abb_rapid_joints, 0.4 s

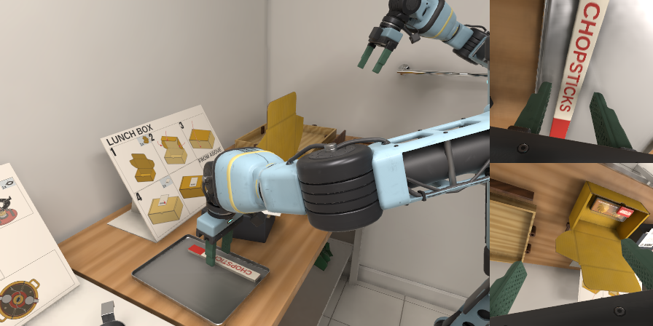R joints 114 64 -72 111 102 -90 10, 447 -288 1237, 33 27 -90, -64 77 0, 110. L joints 87 50 -94 75 80 -66 28, 549 387 880, 13 1 -99, -1 100 1, 46. Torso joints 501. Base. Camera 114 882 1381, 54 -75 -38, -82 -58 -2
T_ROB_R: MoveAbsJ [113.8,64.4,-72.1,110.8,101.7,-89.9,10.0], vmax, fine, tool0;
T_ROB_R: g_MoveTo 110.0;
T_ROB_L: MoveAbsJ [86.6,50.1,-93.9,75.2,80.4,-66.2,28.0], vmax, fine, tool0;
T_ROB_L: g_MoveTo 45.7;
Set_torso [501.4];
Set_base [0.0,0.0,0.0];

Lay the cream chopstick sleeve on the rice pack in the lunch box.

T_ROB_L: MoveAbsJ [85.6,49.8,-93.9,74.4,80.1,-65.3,27.7], vmax, fine, tool0;
Set_base [0.0,-0.1,0.0];
